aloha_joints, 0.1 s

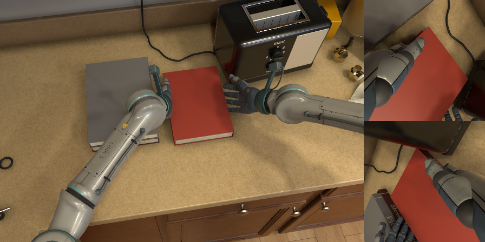R joints 130 18 45 95 -42 -9 129, 621 113 108, 20 97 -11, 57 -21 -79, 28, tips 55 104 74, 27 140 92, 4 153 92, -17 146 87, -40 123 77. L joints 110 66 76 102 -67 -56 139, 629 175 100, 37 -87 -33, -46 -48 74, 29, tips 56 -104 75, 26 -140 92, 4 -155 90, -18 -147 85, -40 -125 74. Torso joints 733. Camera 103 234 888, 48 -3 -87, -7 -100 0
[1.916, 1.154, 1.330, 1.785, -1.161, -0.981, 2.433, 0.31, 0.056, -0.104, 0.075, 0.026, -0.140, 0.092, 0.004, -0.155, 0.090, -0.018, -0.147, 0.085, -0.040, -0.125, 0.074, 2.267, 0.316, 0.788, 1.652, -0.724, -0.154, 2.252, 0.30, 0.055, 0.104, 0.074, 0.027, 0.140, 0.092, 0.004, 0.153, 0.092, -0.017, 0.146, 0.087, -0.040, 0.123, 0.077, 0.733]

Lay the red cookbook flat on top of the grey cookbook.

[1.910, 1.150, 1.341, 1.790, -1.124, -0.943, 2.423, 0.15, 0.056, -0.104, 0.075, 0.026, -0.140, 0.092, 0.003, -0.144, 0.103, -0.019, -0.136, 0.098, -0.041, -0.115, 0.087, 2.227, 0.342, 0.843, 1.652, -0.720, -0.141, 2.232, 0.26, 0.056, 0.104, 0.074, 0.026, 0.140, 0.092, 0.003, 0.146, 0.102, -0.021, 0.137, 0.098, -0.041, 0.116, 0.085, 0.733]
